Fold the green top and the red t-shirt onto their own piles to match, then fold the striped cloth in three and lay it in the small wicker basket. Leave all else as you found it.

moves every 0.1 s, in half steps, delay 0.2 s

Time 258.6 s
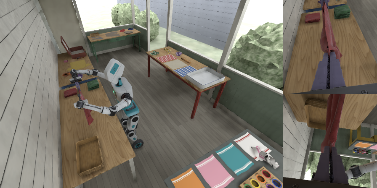C539 R308744578536557426590500544003e331738675 L333744526464557573590500545003e423742486

hold
hold
hold
hold
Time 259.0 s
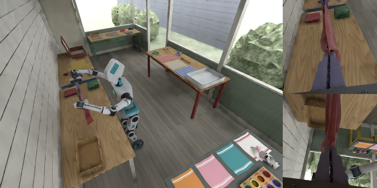C539 R308744578536557426590500544003e331738675 L333744526464557573590500545003e423742486

hold
hold
hold
hold
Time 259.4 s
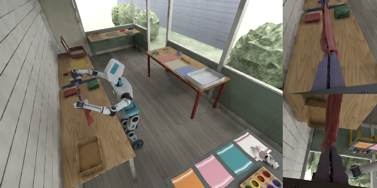C539 R308744578536557426590500544003e331738675 L333744526464557573590500545003e423742486

hold
hold
hold
hold
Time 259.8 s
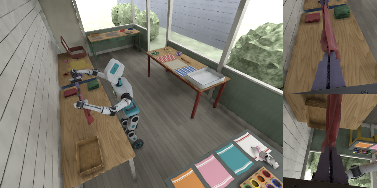C539 R308744578536557426590500544003e331738675 L333744526464557573590500545003e423742486

hold
hold
hold
hold
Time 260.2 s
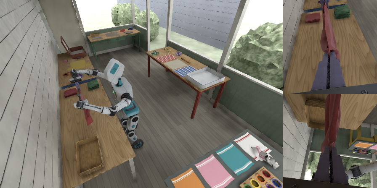C539 R308744578536557426590500544003e331738675 L333744526464557573590500545003e423742486

hold
hold
hold
hold
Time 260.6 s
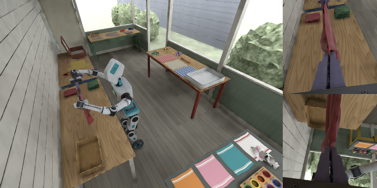C539 R308744578536557426590500544003e331738675 L333744526464557573590500545003e423742486

hold
hold
hold
hold
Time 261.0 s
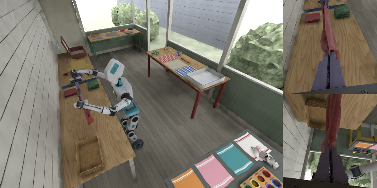C539 R308744578536557426590500544003e331738675 L333744526464557573590500545003e423742486

hold
hold
hold
hold
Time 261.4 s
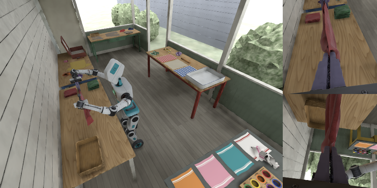C539 R308744578536557426590500544003e331738675 L333744526464557573590500545003e423742486

hold
hold
hold
hold
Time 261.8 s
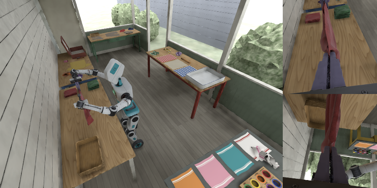C539 R308744578536557426590500544003e331738675 L333744526464557573590500545003e423742486

hold
hold
hold
hold
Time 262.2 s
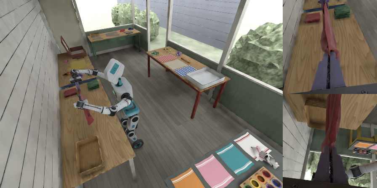C539 R308744578536557426590500544003e331738675 L333744526464557573590500545003e423742486

L502500499
R498500504 L502500496
R496500509 L505500492
R494500513 L505500490
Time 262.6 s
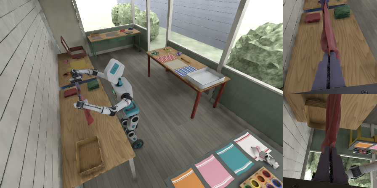C539 R308744578536557426590500544003e331738676 L333744526464557573590500545003e423742486

R493500511 L507500489
R495500510 L507500489
R496500509 L505500490
R497500507 L503500493
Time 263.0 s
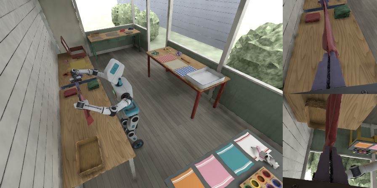C539 R306744580536557426590500544003e331739676 L335744523464557573590500545003e424742486

R498500504
hold
hold
hold
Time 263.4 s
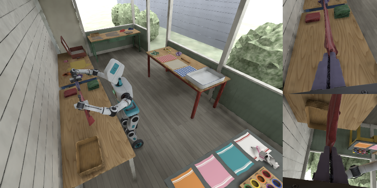C539 R306744581536557426590500544003e331739677 L335744522464557573590500545003e424742486

hold
hold
hold
hold
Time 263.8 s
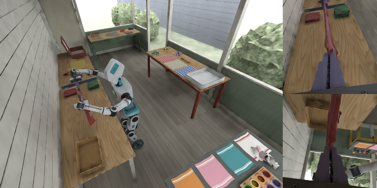C539 R306744581536557426590500544003e331739677 L335744522464557573590500545003e424742486

hold
hold
hold
hold
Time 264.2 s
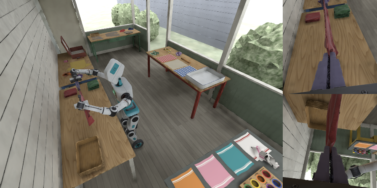C539 R306744581536557426590500544003e331739677 L335744522464557573590500545003e424742486

hold
hold
hold
hold
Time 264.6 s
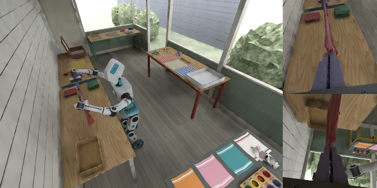C539 R306744581536557426590500544003e331739677 L335744522464557573590500545003e424742486

hold
hold
hold
hold
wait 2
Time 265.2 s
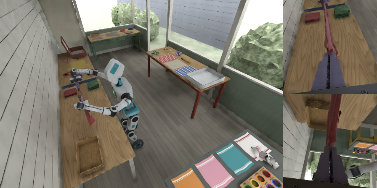C539 R306744581536557426590500544003e331739677 L335744522464557573590500545003e424742486

B497500500
B486500500
B470500500
B456500500
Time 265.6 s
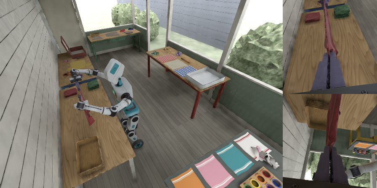C539 R306744581536557426590500544003e332739677 L335744522464557573590500545003e424742486

B448500500
B447500499
B453500499
B465500500
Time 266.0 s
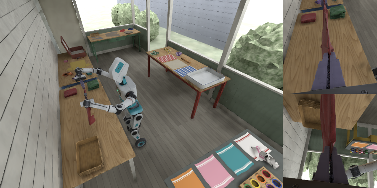C539 R321744589536557426590500544003e347739684 L351744530464557573590500544003e439742493

B481500500
hold
hold
hold
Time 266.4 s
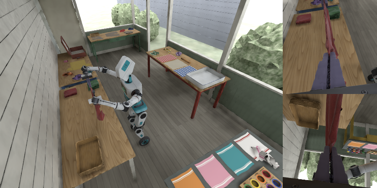C539 R337744597536557426590501544003e362739692 L366744537463557573589500545003e454742500

hold
hold
hold
hold
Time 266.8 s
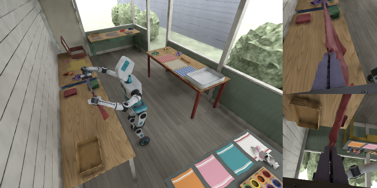C539 R335744596536557426590500544003e361739691 L364744537464557573590500544003e453742500

hold
hold
hold
hold
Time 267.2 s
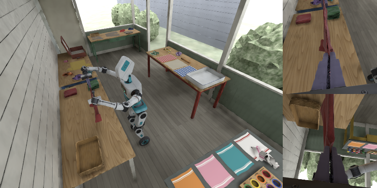C539 R335744596536557426590500544003e361739691 L364744537464557573590500544003e453742500

hold
hold
hold
hold
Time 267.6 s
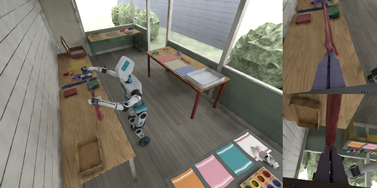C539 R335744596536557426590500544003e361739691 L364744537464557573590500544003e453742500

hold
hold
hold
hold
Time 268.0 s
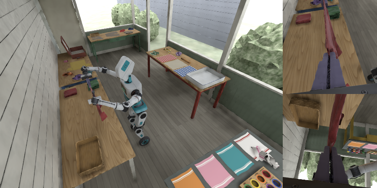C539 R335744596536557426590500544003e361739691 L364744537464557573590500544003e453742500

hold
hold
hold
hold
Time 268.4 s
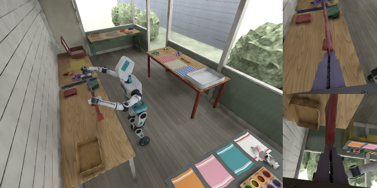C539 R335744596536557426590500544003e361739691 L364744537464557573590500544003e453742500

hold
hold
hold
hold
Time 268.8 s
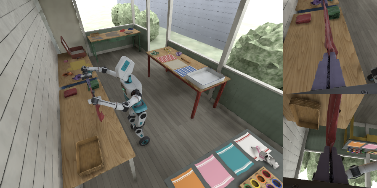C539 R335744596536557426590500544003e361739691 L364744537464557573590500544003e453742500

hold
hold
hold
hold
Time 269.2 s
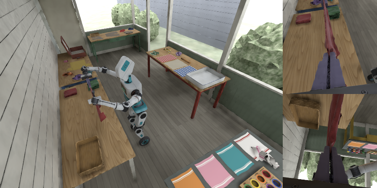C539 R335744596536557426590500544003e361739691 L364744537464557573590500544003e453742500

hold
hold
hold
hold
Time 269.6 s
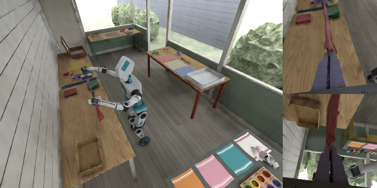C539 R335744596536557426590500544003e361739691 L364744537464557573590500544003e453742500

hold
hold
hold
hold
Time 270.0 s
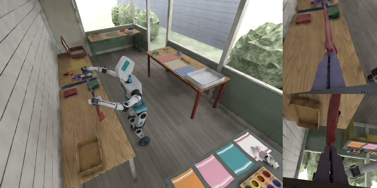C539 R335744596536557426590500544003e361739691 L364744537464557573590500544003e453742500

hold
hold
hold
hold
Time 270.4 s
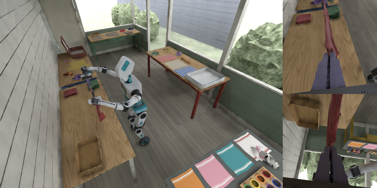C539 R335744596536557426590500544003e361739691 L364744537464557573590500544003e453742500

hold
hold
hold
hold
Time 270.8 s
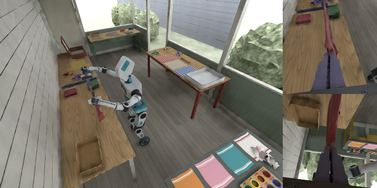C539 R335744596536557426590500544003e361739691 L364744537464557573590500544003e453742500

R531500516501500502500 L531500516498500501500
R562502532502500503500 L563502530496500500500
R576500540503500505500 L579498536494500501500
R576500540503500505500 L577498537496502500500e567506480
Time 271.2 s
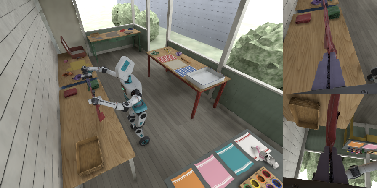C539 R337744597536558426590500544003e362739694 L366745538464558573590500544003e456743499

R572502538502498503500 L573504535496502500500e563504485
R572504538504498502500 L574504537494502499500e561508488
R572502538505500504500 L577500537494500499500e556508492
R572500538503500505500 L576500536496500500500e554510493
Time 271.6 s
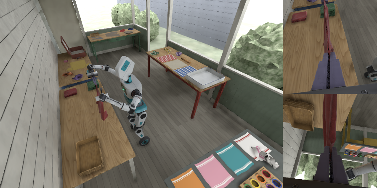C539 R354745605533560427590503544003e367741709 L383745546463560570589503545003e471745494

R573502539502498503500 L575502534496502500500e553508495
R571504539504498502500 L573504535494502499500
R566512535506498501500 L567510532497502495500
R560518529509498499500 L560518529499502494500
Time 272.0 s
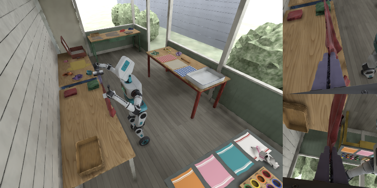C539 R372745614531563429590505544003e374743722 L401745554462564567589505545003e486747492

R554522528508498498500e520506525 L554522528498502492500
R554522528508500498500 L554522528496500493500
R556522529508500498500 L557522528496500493500
R553526529508498498500 L553526526496502493500
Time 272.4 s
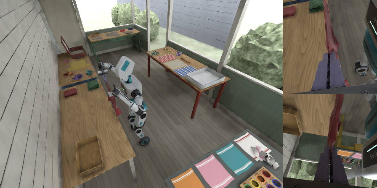C539 R383749620531567432590503544003e378745727 L413749560465566566589503545003e491749492

R532546518509498499500 L533544515496502493500
R510564505508500502500 L510566505494502494500
R500574500509500504500 L500576500492500495500
R497576499509500504500 L499576498490500495500
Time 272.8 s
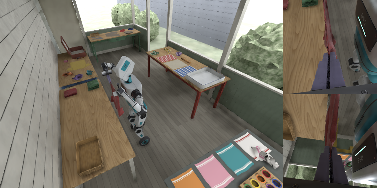C539 R393756625531570436590500544003e381748732 L423756565468570564589501545003e497752492

R500576500508500505500 L500574500491500496500
R500576500508500505500 L500574500491500496500
R500574500508500505500e503508505 L500574500492500495500e512510504
R500574500509500504500 L501574497492500495500
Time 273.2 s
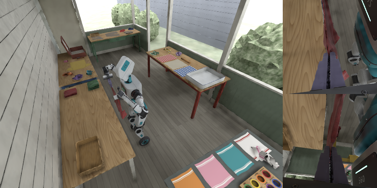C539 R394774625529575441590500544003e382754734 L423774565471575559590500544003e501758492

R498574501509500506500 L501574497491500496500
R496574500508500505500 L496574498491500496500
R480564491507500503500 L479564489493500497500
R462554481507500503500 L462556481494500499500
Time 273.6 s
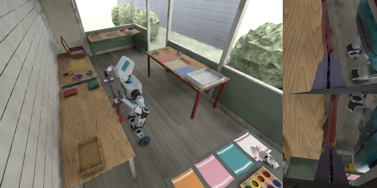C539 R394789625527579445590500544003e382755734 L423789565473579555590500544003e502759492

R452552475 L452552475494500499500
R450552476504500502500 L452550475496500498500
R451550478504500502500e475492471 L453550477494500499500
R453550477505502504500e474496469 L455550476494498499500
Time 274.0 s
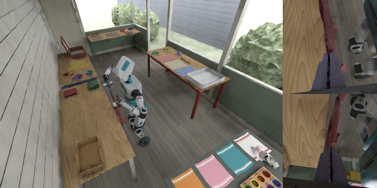C539 R385803621526582449589499545003e376756729 L415803561475582551590500544003e495761490

R452550475505502504500e474502469 L454550474494498499500e462498495
R452552475504500502500e473504467 L452550475e461500498
R448552476501500506500 L448552473494500501500e461502498
R447552474502500508500 L446554472492500502500
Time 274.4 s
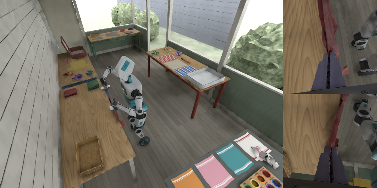C539 R376813617524584452590499544003e371756723 L406813557476584549590499544003e489761490

R446552472501502509500 L446554472493500504500
R443554472501502509500 L443554472493500504500
R443554472501500509500 L444554471493498504500
R443554472501500506500 L444552471493498504500
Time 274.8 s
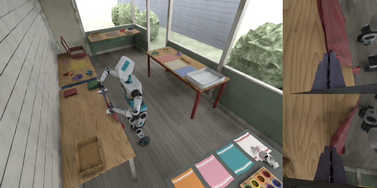C539 R365825611521586453590503544003e366758716 L394825551476586545590502544003e479763490

R444554473501502506500e479512459 L444552471491500505500
R444550473501502509500 L443552472491500505500
R446544472499500510500 L447544474494500506500
R448536473497500507500 L448536473496498505500
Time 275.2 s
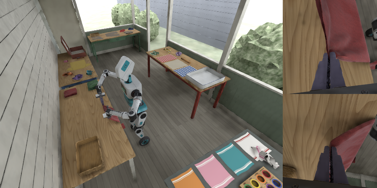C539 R351838604516588455589507544003e360762704 L380838544473588540590508544003e467767491

R448530473497502507500 L448530473497498507500
R448530476497502507500 L449530475497500507500e469510510
R449530475497500507500 L448530473497500507500
R449530475497500507500 L447530474497500507500
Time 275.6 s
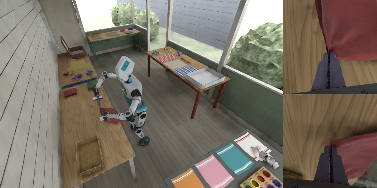C539 R341845599512588453589511544003e357765698 L370845539470588538589511544003e461770493

R448530473497500507500 L449530475497500507500
R447530474497500507500 L448530473495498508500
R440528471494502513500e495518461 L439526469493498511500
R432524466490502518500 L432524466490500518500
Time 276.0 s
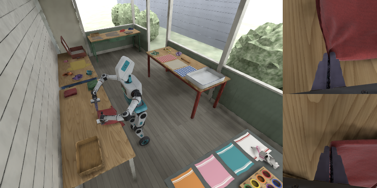C539 R330852594509587452588516544003e355771690 L359852534467587537589515543003e453774496

R429522464489500521500 L429522464489500523500
R432522466491500520500 L434522465489500521500
R457512480494502513500 L458512477494498513500
R485504495497502507500
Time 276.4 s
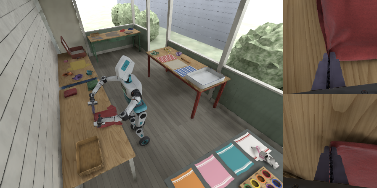C539 R316858587499585447586528543003e355776682 L345857527457585531586528542003e446779500

hold
L502500499
hold
hold
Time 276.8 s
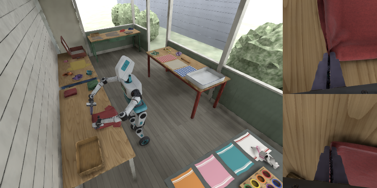C539 R310859584494583444584534541003e355778680 L340859524452583529584534542003e444782502

R499500498 L499500503
L498502501
R499502498
L500500500
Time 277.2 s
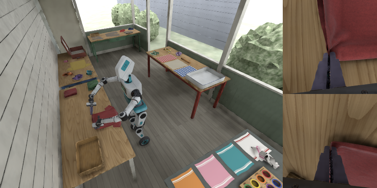C539 R310859584494583444584534541003e355778679 L340859524452583529584534542003e444782502

hold
hold
hold
hold
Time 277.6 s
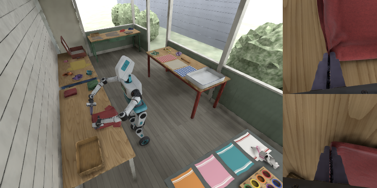C539 R310859584494583444584534541003e355779679 L340859524452583529584534542003e444782502

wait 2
B504500500
B514500501
B530500502
B544500503
B552500503
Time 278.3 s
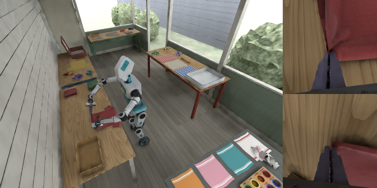C539 R307859582493583444584535541003e353779678 L337859522452583529584535542003e442782501

B554500504
B549500504
B538500503
B522500501
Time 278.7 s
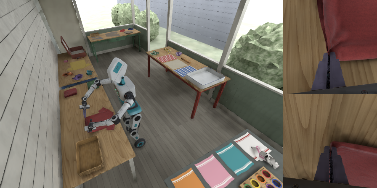C539 R284859569494583444584534543003e329779665 L315860510452583528584534543003e420782489

L503496501498500501500
hold
hold
hold
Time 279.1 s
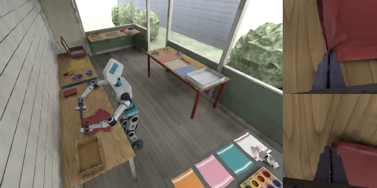C539 R279859566495583444584534543003e323779662 L310860507452583528584534543003e415782487

hold
hold
hold
hold
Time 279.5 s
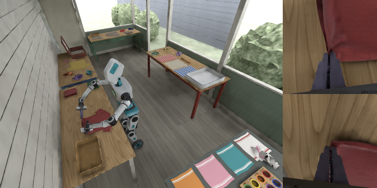C539 R280859566494583444584534543003e324779663 L311859507452583528584534543003e415782487

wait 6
L500498500
R500498500e499502503 Le502502499
Re498504504 Le502506496
Re499508506 Le502510496
